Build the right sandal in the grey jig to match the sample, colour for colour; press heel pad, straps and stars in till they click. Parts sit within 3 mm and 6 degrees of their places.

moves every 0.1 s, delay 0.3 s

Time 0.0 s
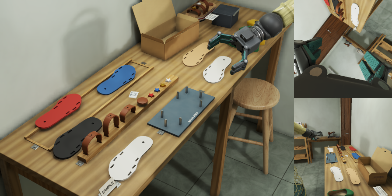C535 R564696580419529449558539428112e713622638

hold
B503500505
B511500517
B522501533
R496502501 B532501547
R496502500 B539502558
B543503566
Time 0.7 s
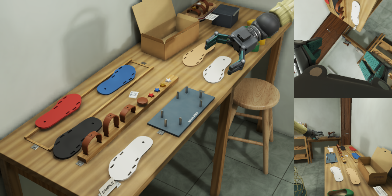C535 R557695578421529445562539432112e702622643

R498500498 B546503569
B546503567
B542502562
B536502553
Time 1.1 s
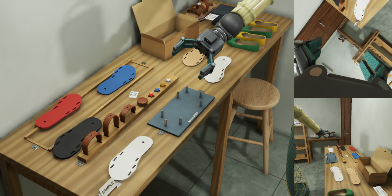C535 R527695567433529431574539445112e657622659

B527501541
R502499499 B517501524
hold
R504498501
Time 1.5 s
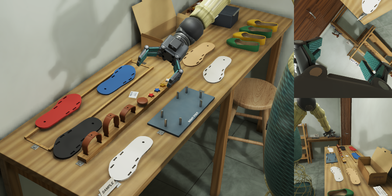C535 R503696554445529421582538457112e618622666

R502499501
hold
hold
hold
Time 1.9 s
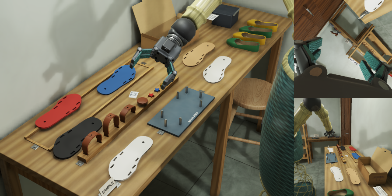C535 R502695553446529421582539458112e614622666

hold
hold
hold
R492504501501500499500
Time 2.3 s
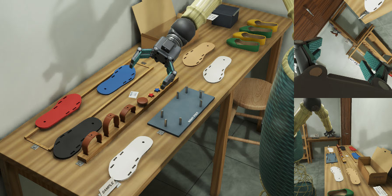C535 R502695553446529421582539458112e614622666

R483509503502500498500
R473516505505501494500
R467521507509503490500
R467520507512504488500e469456443
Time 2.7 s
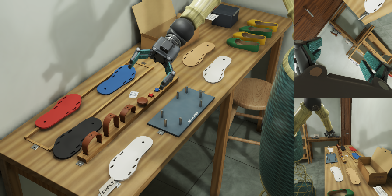C535 R499697554447531421583538459112e611620664

R469520506513505487494e470461441
R470520508513506487500e470466438
R471521508513506487489e469470434
R471521507514506487500e467476431
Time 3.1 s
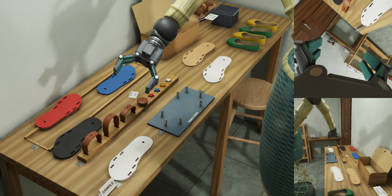C535 R485706557450550429587530460110e598603642

R471522506514506487493e466482430
R472523506514507488500e466489430
R472523507515507488494e466495431
R473523507515507488500e466502434
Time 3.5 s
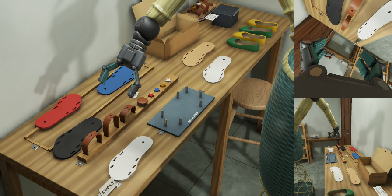C535 R472716561457572445588520458091e583593614

R475522506514507490500e469507442
R485515503509505494500e482508475
R495505501e495506508
Re502505525
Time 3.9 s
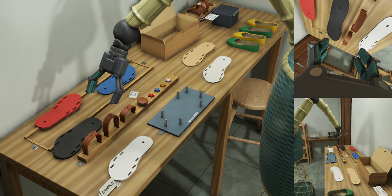C535 R461726564467588465587514453085e569594587

Re503506528
Re502507528
Re502507527
Re502508526
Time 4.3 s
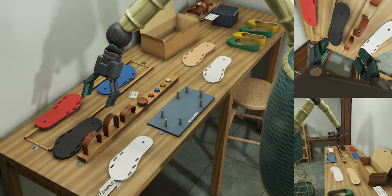C535 R460727565468589468586514452085e568597594

R501500501e502509525
Re502510526
Re501511526
Re501512525
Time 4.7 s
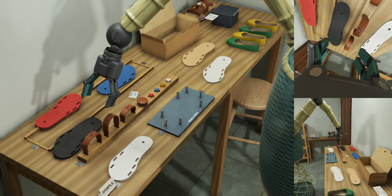C535 R459727564468589468586514452085e569600605

Re501513525
R498502500501501499500e498512519
R489510502506504496500e485506489
R479520505511506492500e472503457
